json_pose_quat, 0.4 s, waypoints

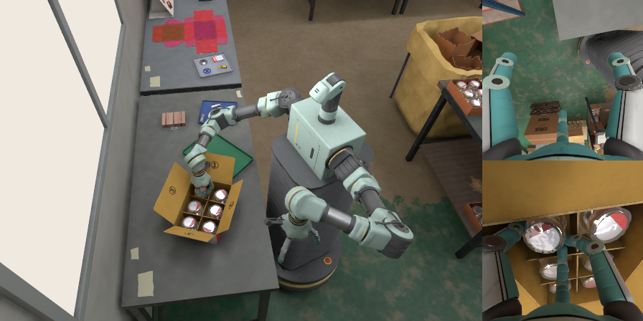R 509 -188 888, -3 14 -99, -22 97 14, 43, tips 0 -68 147, 10 4 147, -9 5 146. L 383 344 1240, 0 0 -100, 0 -100 0, 142, tips 0 82 147, 71 -41 147, -71 -41 147. Base. Camera 773 745 2345, -28 -56 -78, -89 45 -1
{"right": {"position": [0.509, -0.188, 0.888], "rotation": [0.009, 0.112, -0.991, -0.070], "gripper": 0.043, "thumb": [0.000, -0.068, 0.147], "index": [0.010, 0.004, 0.147], "middle": [-0.009, 0.005, 0.146]}, "left": {"position": [0.383, 0.344, 1.240], "rotation": [0.000, -1.000, 0.000, 0.000], "gripper": 0.142, "thumb": [0.000, 0.082, 0.147], "index": [0.071, -0.041, 0.147], "middle": [-0.071, -0.041, 0.147]}, "base": [0.000, 0.000, 0.000]}

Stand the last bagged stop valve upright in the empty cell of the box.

{"right": {"rotation": [0.009, 0.112, -0.991, -0.069], "gripper": 0.055, "thumb": [0.000, -0.078, 0.146], "index": [0.011, 0.007, 0.146], "middle": [-0.011, 0.007, 0.146]}}
